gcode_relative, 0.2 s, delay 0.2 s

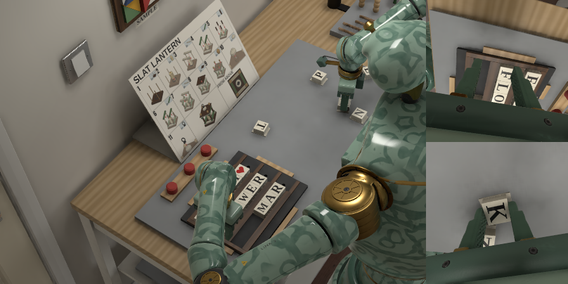R 344 -329 41, 1 -1 -100, 35 -94 1, 33. L 368 290 122, 0 -1 -100, 100 -1 0, 44. Base. Camera -166 949 1457, 41 -50 -76, -81 -58 -5

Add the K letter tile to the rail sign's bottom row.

T1 G91 G1 X-0.4 Y0.0 Z5.3 A0.0 B0.0 C0.0 S0.3
